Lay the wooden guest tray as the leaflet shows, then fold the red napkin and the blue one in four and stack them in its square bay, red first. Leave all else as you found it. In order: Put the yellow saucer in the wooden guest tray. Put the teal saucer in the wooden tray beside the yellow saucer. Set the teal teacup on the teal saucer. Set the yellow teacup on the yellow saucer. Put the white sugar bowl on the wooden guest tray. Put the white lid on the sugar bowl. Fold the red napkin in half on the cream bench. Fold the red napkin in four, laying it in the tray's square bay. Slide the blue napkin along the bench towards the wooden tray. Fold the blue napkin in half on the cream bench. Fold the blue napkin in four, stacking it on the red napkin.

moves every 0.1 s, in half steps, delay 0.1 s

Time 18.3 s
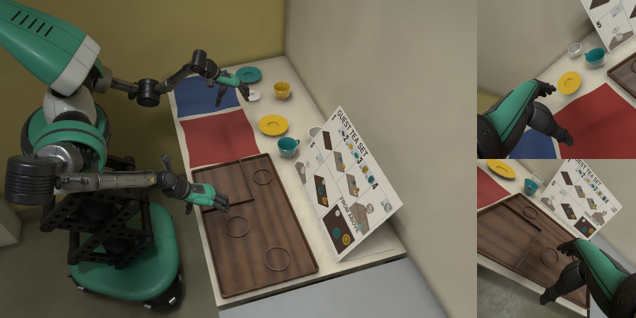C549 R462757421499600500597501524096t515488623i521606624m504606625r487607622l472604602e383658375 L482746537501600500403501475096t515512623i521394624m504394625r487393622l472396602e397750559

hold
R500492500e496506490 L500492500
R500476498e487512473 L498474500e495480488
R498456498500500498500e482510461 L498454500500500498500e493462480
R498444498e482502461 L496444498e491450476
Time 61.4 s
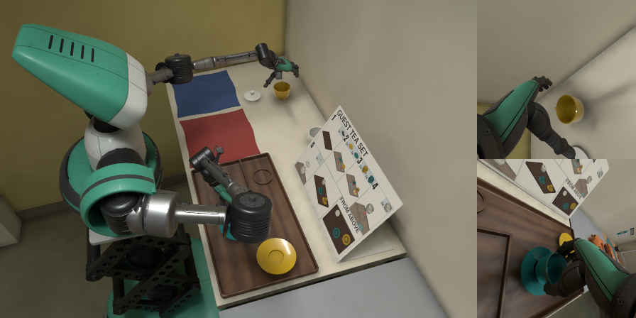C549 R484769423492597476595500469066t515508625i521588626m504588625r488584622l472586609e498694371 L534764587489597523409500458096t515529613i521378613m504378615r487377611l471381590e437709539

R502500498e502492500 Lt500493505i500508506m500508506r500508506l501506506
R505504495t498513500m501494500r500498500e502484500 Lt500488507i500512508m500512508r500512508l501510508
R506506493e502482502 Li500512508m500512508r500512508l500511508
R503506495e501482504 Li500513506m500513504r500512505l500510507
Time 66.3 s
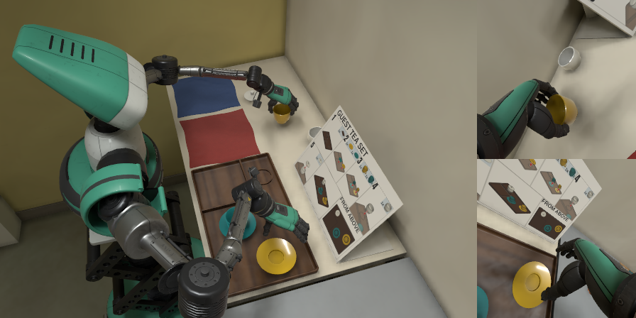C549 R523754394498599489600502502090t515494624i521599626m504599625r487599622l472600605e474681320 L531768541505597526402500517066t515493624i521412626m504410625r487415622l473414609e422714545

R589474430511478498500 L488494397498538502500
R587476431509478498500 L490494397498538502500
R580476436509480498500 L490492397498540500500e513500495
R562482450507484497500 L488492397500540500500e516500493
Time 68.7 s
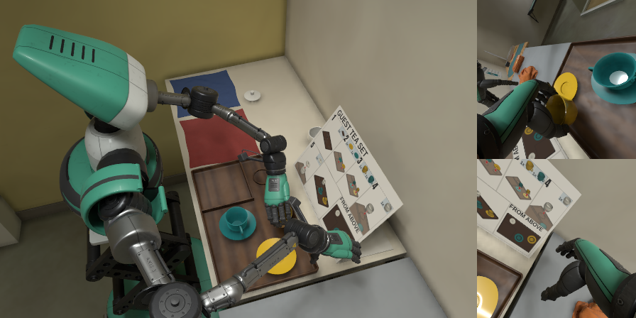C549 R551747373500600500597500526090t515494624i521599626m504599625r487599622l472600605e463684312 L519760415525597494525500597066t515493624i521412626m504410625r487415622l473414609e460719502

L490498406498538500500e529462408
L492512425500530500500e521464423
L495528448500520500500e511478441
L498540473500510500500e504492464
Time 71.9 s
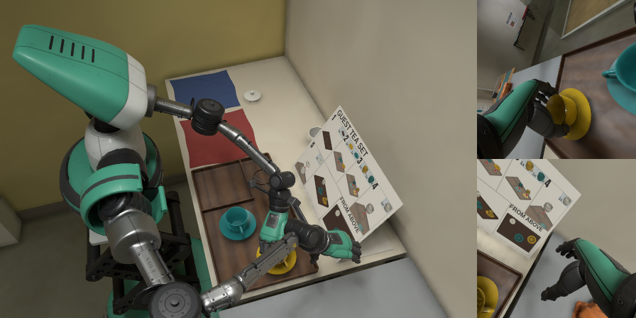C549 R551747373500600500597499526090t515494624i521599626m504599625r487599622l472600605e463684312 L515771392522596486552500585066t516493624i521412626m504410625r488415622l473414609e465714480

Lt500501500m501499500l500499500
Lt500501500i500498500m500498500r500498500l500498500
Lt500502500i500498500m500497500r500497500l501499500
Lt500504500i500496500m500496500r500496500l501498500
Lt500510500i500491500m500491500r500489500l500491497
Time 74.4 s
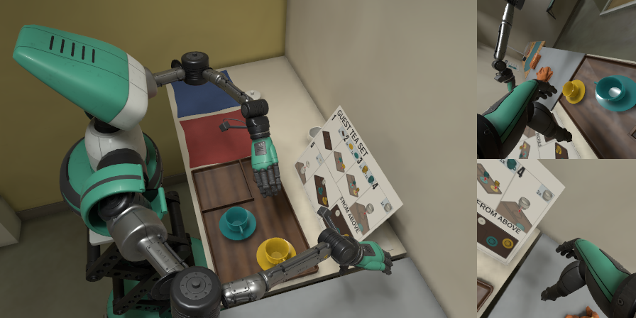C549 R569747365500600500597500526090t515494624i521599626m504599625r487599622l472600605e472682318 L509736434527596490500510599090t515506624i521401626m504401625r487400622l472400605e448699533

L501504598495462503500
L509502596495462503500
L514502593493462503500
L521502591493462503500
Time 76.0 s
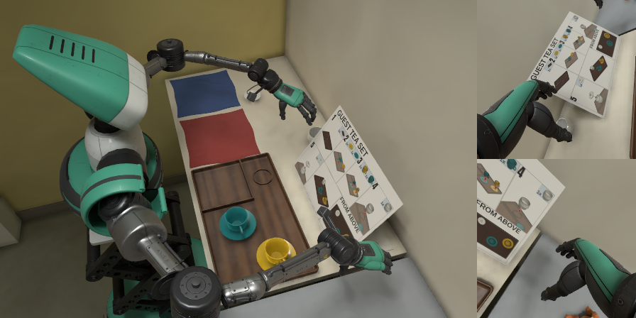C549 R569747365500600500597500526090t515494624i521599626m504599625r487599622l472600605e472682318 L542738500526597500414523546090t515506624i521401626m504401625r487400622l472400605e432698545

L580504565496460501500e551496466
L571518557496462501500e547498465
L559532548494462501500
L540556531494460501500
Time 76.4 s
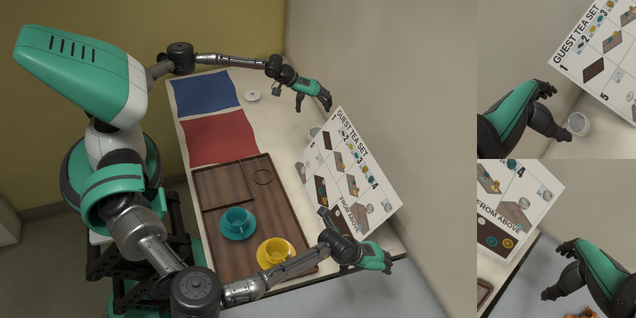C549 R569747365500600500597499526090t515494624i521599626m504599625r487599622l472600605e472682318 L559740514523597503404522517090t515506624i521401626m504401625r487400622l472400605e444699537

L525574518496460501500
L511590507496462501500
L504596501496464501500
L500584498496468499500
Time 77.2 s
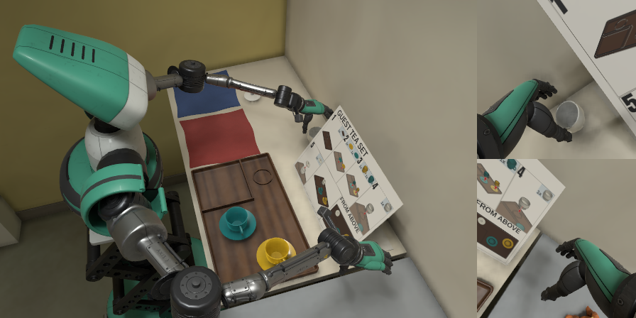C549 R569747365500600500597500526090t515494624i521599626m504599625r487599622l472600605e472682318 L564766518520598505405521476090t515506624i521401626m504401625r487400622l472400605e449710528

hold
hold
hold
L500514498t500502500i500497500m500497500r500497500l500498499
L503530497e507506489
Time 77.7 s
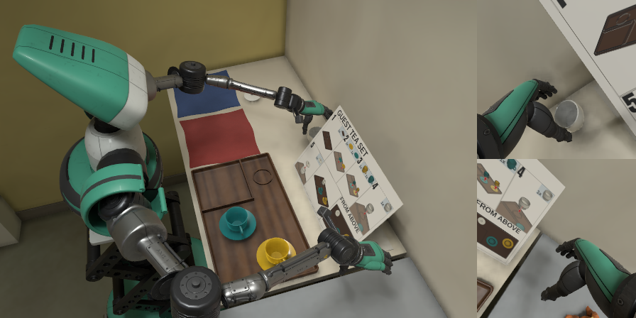C549 R569747365500600500597500526090t515494624i521599626m504599625r487599622l472600605e472682318 L564767518520598505405521475090t515506624i521401626m504401625r487400622l472400605e449710528

L503542497
L504540499
L502538500
L500530500
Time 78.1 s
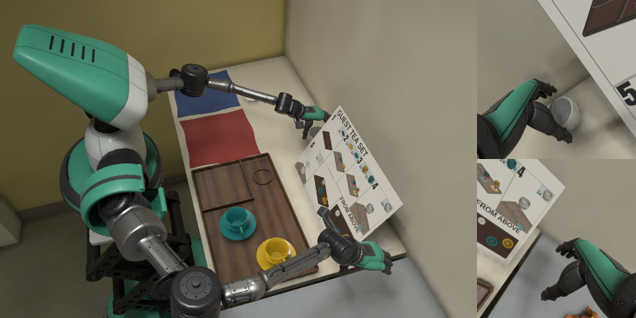C549 R569747365500600500597500526090t515494624i521599626m504599625r487599622l472600605e472682318 L565774518520598505405520475095t515508624i521398625m504398625r487398622l472399604e450712525

L498518500
L498508500
L500500500
hold
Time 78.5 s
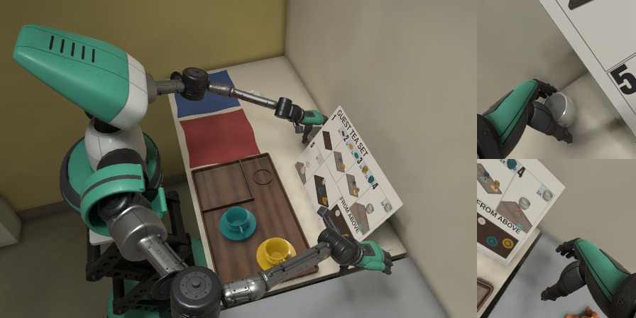C549 R569747365500600500597500526090t515494624i521599626m504599625r487599622l472600605e472682318 L565779517520598505405521475095t515508624i521398625m504398625r487398622l472399604e451714524

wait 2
Lt500497500m500502500r500502500l500502501
Lt500492500i500506500m500508500r500508500l500506503
Lt500488500i500510500m500512500r500512500l500509504
Lt500489500i500510500m500512500r500511500l500509504
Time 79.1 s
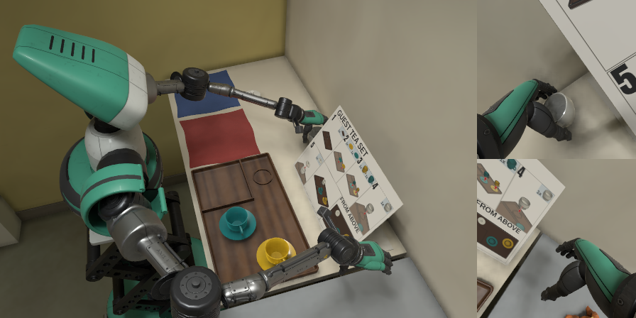C549 R569747365500600500597500526090t515494624i521599626m504599625r487599622l472600605e472682318 L565779517520598505405521475080t515500625i521405626m504406625r487405622l472404607e451714524

Lt500490500i500510500m500511500r500511500l500509502
Lt500499500i500504500m501500500r500504500l500506501
Lt500495500i500499500m501500500l500501500
Lt500488500i499500500m500501499
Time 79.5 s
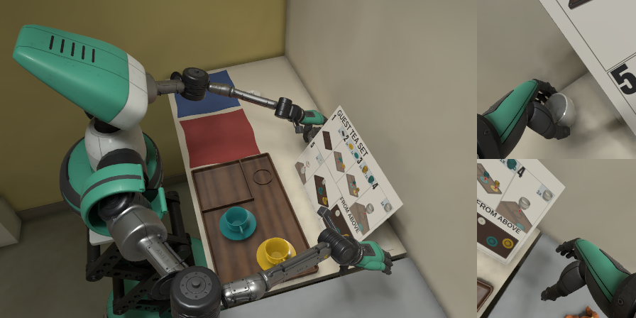C549 R569747365500600500597500526090t515494624i521599626m504599625r487599622l472600605e472682318 L565779518520598505405521475072t515497624i521410626m504409626r487414622l472413609e451714524

L498496500t501485500i500503500m500504499
L491484496500504500500i500505500
L477470493500508500500t500488500i500508500m500507500r500501500l500501500
R498498500 L447468482500518500500
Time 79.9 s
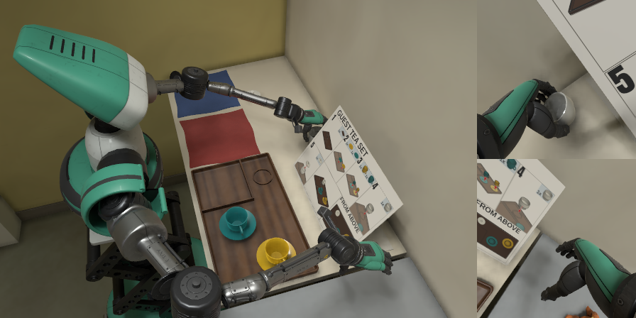C549 R569747365500600500597500526090t515494624i521599626m504599625r487599622l472600605e472682318 L564777517520598505405521476070t515494625i521409625m504408625r487413622l472411609e450714525

L418476472500528500500e431482573
L399482465500536500500t500487500r500501500e420480574
L396484461498538502500e420476566
L398486453498538502500e426478555
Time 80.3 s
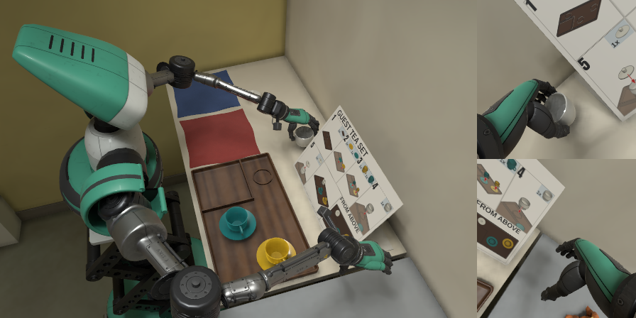C549 R569747365500600500597500526090t515494624i521599626m504599625r487599622l472600605e472682318 L548772511522598502402522495070t515494625i521410625m504409625r487414622l472412609e438711538

L403486448498538502500
L409484439500540502500
L415482430500540502500
L423482421500540502500
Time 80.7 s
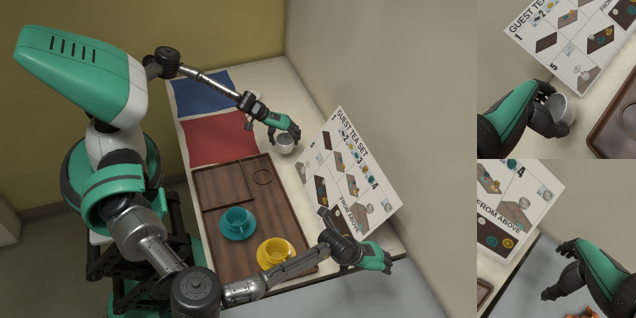C549 R569747365500600500597500526090t515494624i521599626m504599625r487599622l472600605e472682318 L527769498521598495405521524070t515494625i521410625m504409625r487414622l472412609e422706548

L428484416498538502500
L433484413498538502500
L437490414500536502500e500486502
L452506430500530500500
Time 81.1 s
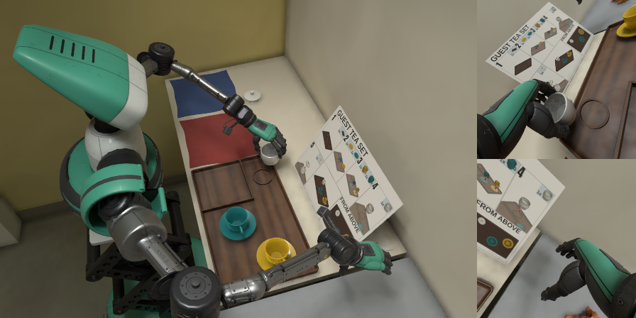C549 R569747365500600500597500526090t515494624i521599626m504599625r487599622l472600605e472682318 L514766484519598491413521545070t515494625i521410625m504409625r487414622l472412609e419704550

L467524448498522500500
L480540471498512502500
L490538488
L497528497
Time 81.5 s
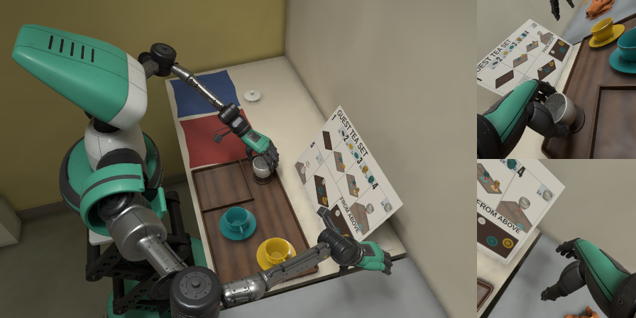C549 R569747365500600500597500526090t515494624i521599626m504599625r487599622l472600605e472682318 L508772474517598488420521556070t515494625i521410625m504409625r487414622l472412609e420706549

L498512500500500500500
L500502500
hold
hold
hold
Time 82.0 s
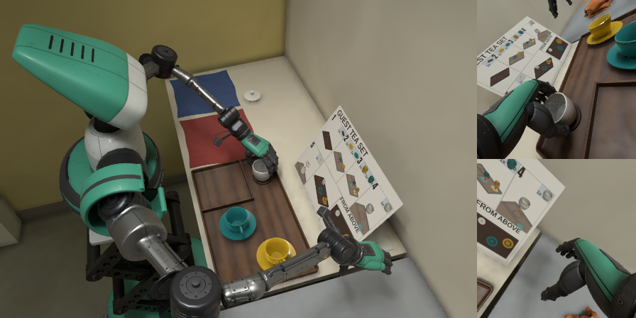C549 R569747365500600500597500526090t515494624i521599626m504599625r487599622l472600605e472682318 L508774474517598488420521556070t515494625i521410625m504409625r487414622l472412609e421707548

L500500500
L500504500
L500508500
L500510500
L500510500
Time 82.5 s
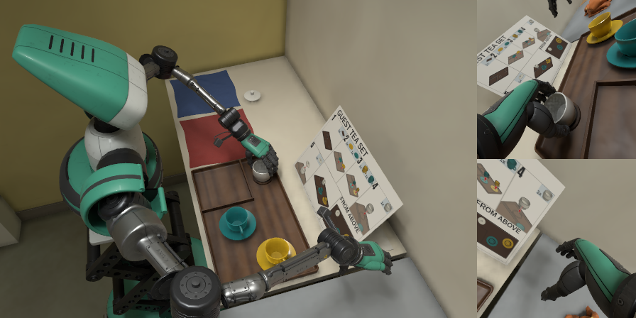C549 R569747365500600500597500526090t515494624i521599626m504599625r487599622l472600605e472682318 L508775474517598488420521556070t515494625i521410625m504409625r487414622l472412609e421707548

L500510500
L500510500
L500510500
L500512500
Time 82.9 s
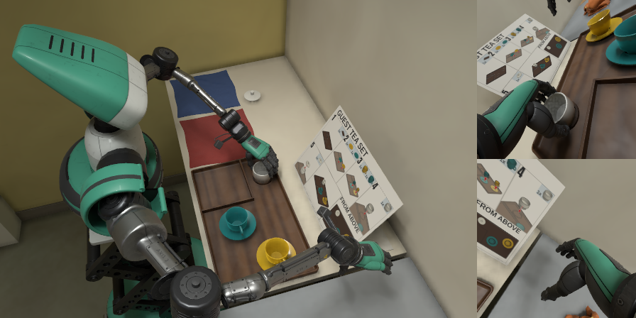C549 R569747365500600500597500526090t515494624i521599626m504599625r487599622l472600605e472682318 L508777474517598488420521556070t515494625i521410625m504409625r487415622l472412609e421708548

L500498500
hold
hold
hold
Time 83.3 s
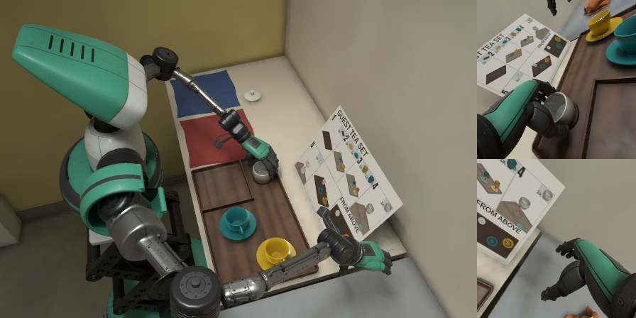C549 R569747365500600500597500526090t515494624i521599626m504599625r487599622l472600605e472682318 L508777474517598488420521556069t515494625i521410625m503410625r487415622l472412609e421708548

L498498500
hold
Lt500491500i500504501m501504500
Lt500497500i500501500m500501500
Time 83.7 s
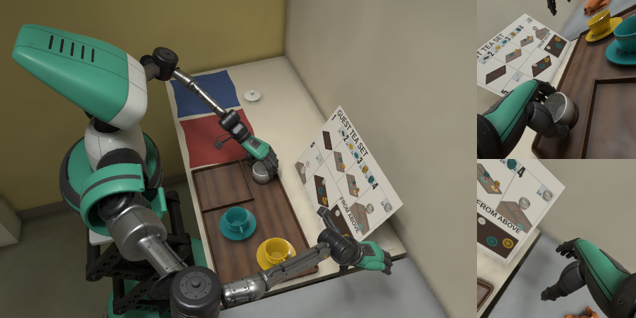C549 R569747365500600500597500526090t515494624i521599626m504599625r487599622l472600605e472682318 L508777474517598488420521556069t515494625i521410625m503410625r487415622l472412609e421708548

Lt500501500i500499500m500499500r500499500l500499500
Lt500501500i500499500m500499500r500498500
Lt500502500i500498500m500498500r500497500
Lt500502500i500498500m500497500r500497500l500498500
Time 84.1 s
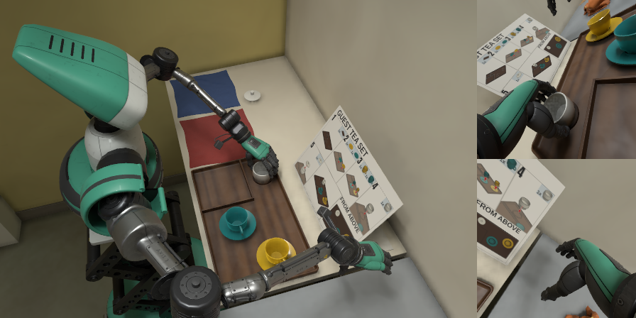C549 R569747365500600500597500526090t515494624i521599626m504599625r487599622l472600605e472682318 L508777474517598488420521556073t515496625i521408625m504408625r487413622l472411609e421708548

Lt500507500i500494500m500494500r500492500l500493498
Lt500510500i500492500m500492500r500487500l500488495
Ll500491496
hold
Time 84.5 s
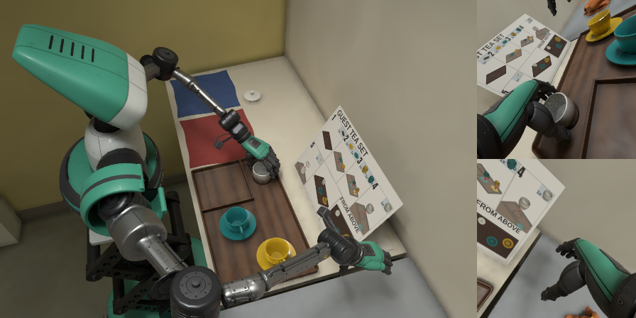C549 R569747365500600500597500526090t515494624i521599626m504599625r487599622l472600605e472682318 L508777474517598488420521556090t515505625i521400625m503401626r487402622l472402606e421708548

L500494500
L500474500
L500456510500498500500
L497456542500490502500
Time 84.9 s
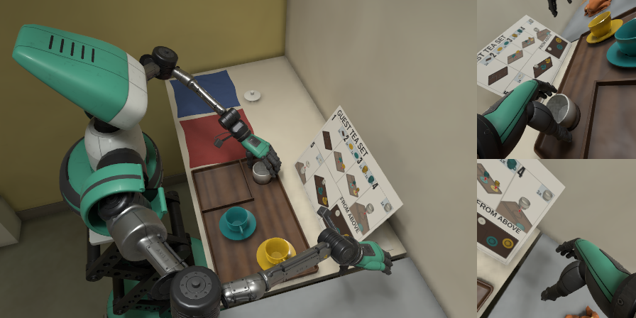C549 R569747365500600500597500526090t515494624i521599626m504599625r487599622l472600605e472682318 L508774474517598488420521556093t515507625i521399625m503399625r487399622l472399604e421708548

L495468577499480504500
L494484601501474506500
L496494612501472506500
L497500616501472506500
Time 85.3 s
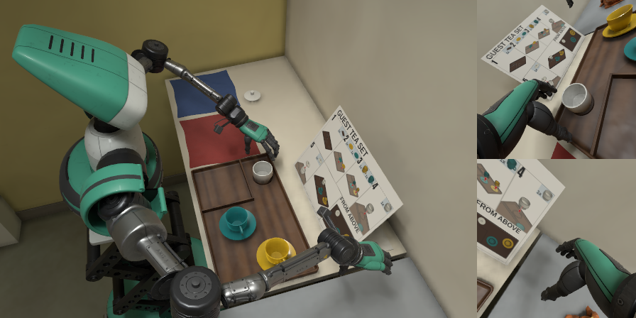C549 R569747365500600500597500526090t515494624i521599626m504599625r487599622l472600605e472682318 L507769490516598490412518544093t515507625i521399625m503399625r487399622l472399604e413702552

L495500614501472506500
L495500614501470506500
L495500614503470507500
L495500614503470507500
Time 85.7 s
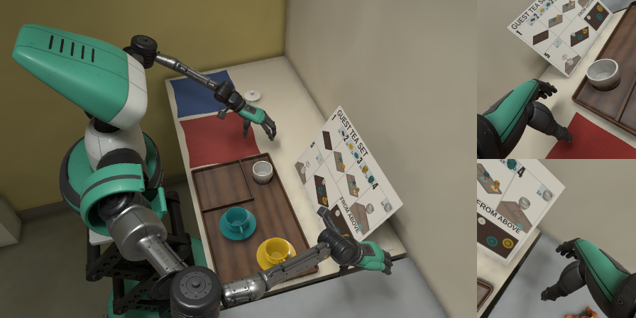C549 R569747365500600500597500526090t515494624i521599626m504599625r487599622l472600605e472682318 L507769513513599493404515525093t515507625i521399625m503399625r487399622l472399604e404699554

L495498614501472506500
L495498614501472506500
L495498614501472506500e489486502
L495500614501470506500
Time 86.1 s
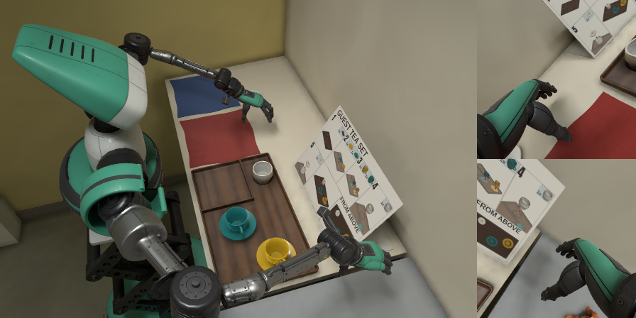C549 R569747365500600500597500526090t515494624i521599626m504599625r487599622l472600605e472682318 L506769536510599496401510506093t515507625i521399625m503399625r487399622l472399604e398696554

L495498616503470507500
L495500614503470507500
L496498612503472505500
L496500612501472504500
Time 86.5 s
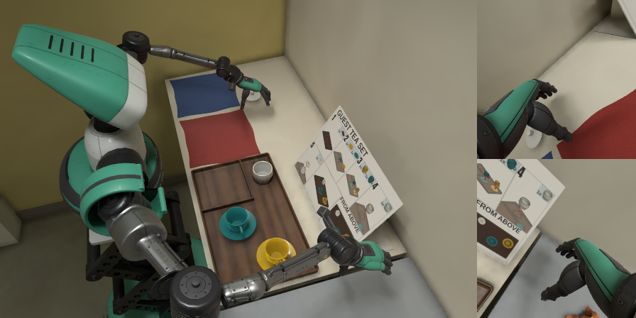C549 R569747365500600500597500526090t515494624i521599626m504599625r487599622l472600605e472682318 L505769559506600498401505485093t515507625i521399625m503399625r487399622l472399604e398695555

L495500614501472506500
L496500612501472506500
L496500602503474507500
L497498579503478505500
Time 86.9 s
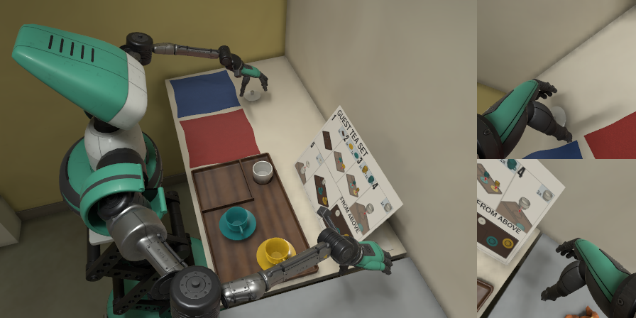C549 R569747365500600500597500526090t515494624i521599626m504599625r487599622l472600605e472682318 L504769584501600499406501465093t515507625i521399625m503399625r487399622l472399604e402696554

L498498555502486502500e521498498
L500498529502492500500
hold
L500500502
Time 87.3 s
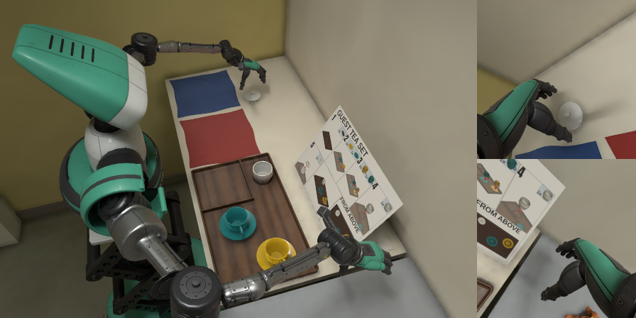C549 R569747365500600500597500526090t515494624i521599626m504599625r487599622l472600605e472682318 L504769592500600500409500458093t515507625i521399625m503399625r487399622l472399604e405696554

hold
hold
L500502500t500501500i500501500
L500514500t500495500i500506500m501506500r500506500l500505502
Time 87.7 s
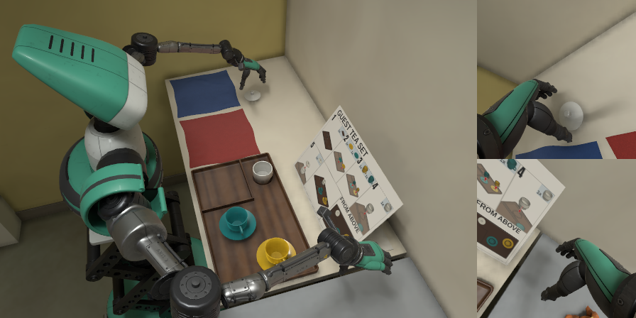C549 R569747365500600500597500526090t515494624i521599626m504599625r487599622l472600605e472682318 L503769592500600500409500458093t515507625i521399625m503399625r487399622l472399604e405696554

L500530502t500489500i500511500m501511500r500511500l500509504
L498540502t500490500i500511500m500512500r500511500
L498542502i500511500m500512500r500511500l500502501
L500538502t500496499i500511500m500512500r500512500l500504501
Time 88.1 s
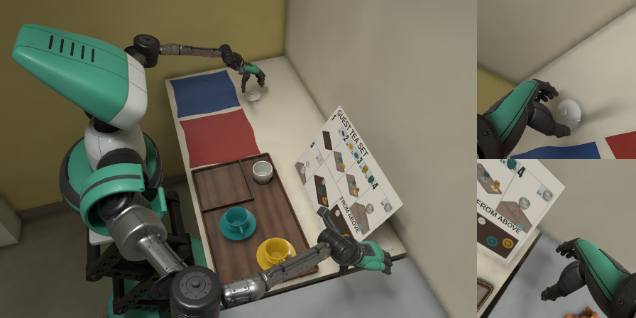C549 R569747365500600500597500526090t515494624i521599626m504599625r487599622l472600605e472682318 L503775592500600500409500458071t515497625i521411626m504411625r487410622l472407608e407698554

L500532500t500491500i500511500m500512500r500512500l500509501
L500518498t500490500i500511500m500512500r500512500l500514501
Lt500491500i500505500m500505500r500505500l500513500
Lt500491500i500506500m500505500r500506500l500510500
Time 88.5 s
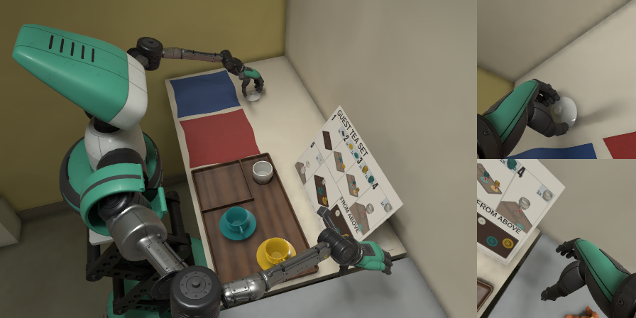C549 R569747365500600500597500526090t515494624i521599626m504599625r487599622l472600605e472682318 L503781592500600500409500458046t515487625i521426626m504426626r487426622l472422609e409700553

Lt500490500m500503500
Lt500499499i500504499
Lt501494498i500505499m500503499
Lt500495500i500505500m500505500r500506500l500505500
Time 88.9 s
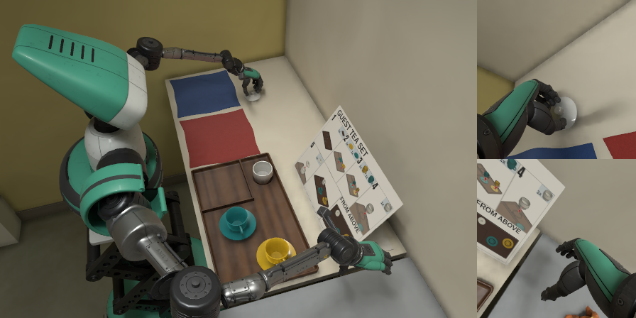C549 R569747365500600500597500526090t515494624i521599626m504599625r487599622l472600605e472682318 L503781592500600500409500458035t515480624i521431625m504430625r487429622l472427609e409700553

Lt500496500m500505500
Lt500497500i500504500m500505500r500506500l500505500
Lt500496500i500505500m500505500r500506500l500505500
Li500505500m500505500r500506500l500505500
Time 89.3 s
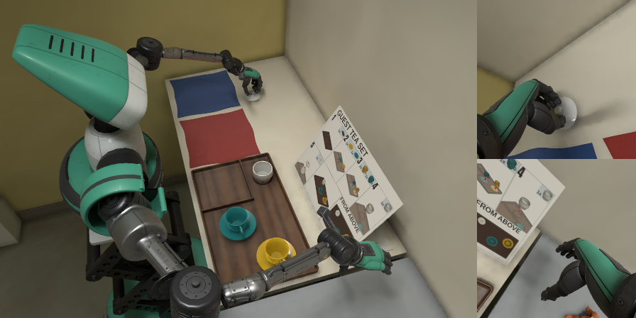C549 R569747365500600500597500526090t515494624i521599626m504599625r487599622l472600605e472682318 L503780592500600500409500458024t515475624i521436625m504435625r487436622l472432609e409700553

Lt500497500i500504500m500505500r500506500l500505500
Lt500496500i500505500m500505500r500506500l500505500
Lt500496500i500505500m500505500r500506500l500505500
Lt500496500i500505500m500505500r500506500l500505500
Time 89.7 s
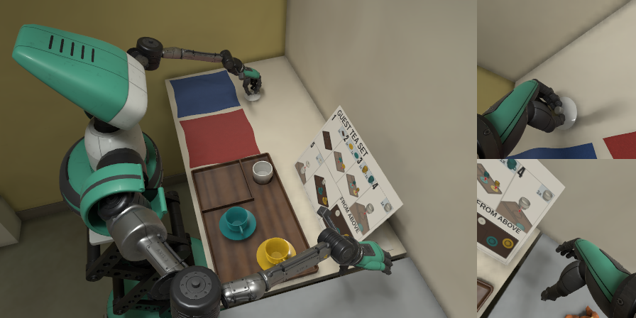C549 R569747365500600500597500526090t515494624i521599626m504599625r487599622l472600605e472682318 L503780592500600500409500458013t515470624i521442626m504442625r487445622l472440609e409700553

Lt500501500i500501500m500505500l500505500
Lt500496499i500502499m500501499l500506500
Lt500491498i499504499l500504500
Lt500489498i499504499
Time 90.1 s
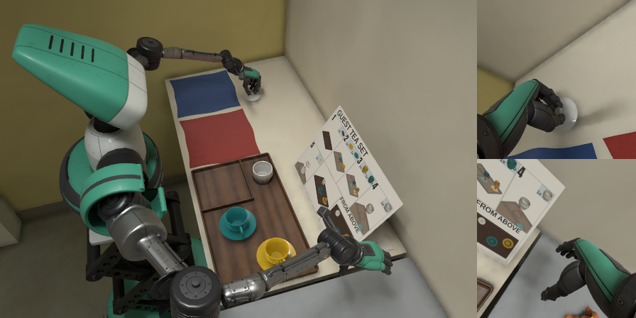C549 R569747365500600500597500526090t515494624i521599626m504599625r487599622l472600605e472682318 L503780592500600500409500458011t515470624i521443626m504444625r487449622l472446609e409700553

Lt501491498m500502499
L499492494t501491498i500506498m500504499r500502500l500501500
L500478484500504500500t501492498
L501470457500508500500l500501500
